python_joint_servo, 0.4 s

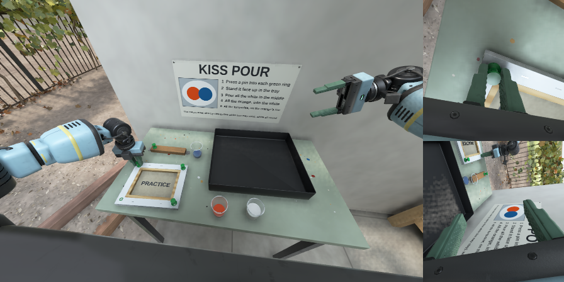R joints 99 44 -72 46 -32 94 7, 584 -294 347, -3 94 -34, -2 34 94, 80. L joints 84 56 -86 83 -99 76 -142, 500 399 38, 0 -1 -100, 18 -98 1, 17. Torso joints 492. Base. Head 6 44. Camera 128 8 580, 72 8 -69, 10 -99 0
right.servo_j([1.722, 0.767, -1.251, 0.803, -0.567, 1.638, 0.118])
right.gripper.move(0.080)
left.servo_j([1.467, 0.982, -1.509, 1.449, -1.729, 1.324, -2.479])
left.gripper.move(0.017)
torso.move(0.492)
base.move(0.000, 0.000, 0.000)
head.move(0.104, 0.768)

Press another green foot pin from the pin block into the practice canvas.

right.servo_j([1.721, 0.768, -1.251, 0.805, -0.567, 1.638, 0.118])
left.servo_j([1.464, 0.976, -1.511, 1.441, -1.725, 1.325, -2.482])
left.gripper.move(0.032)
head.move(0.106, 0.769)
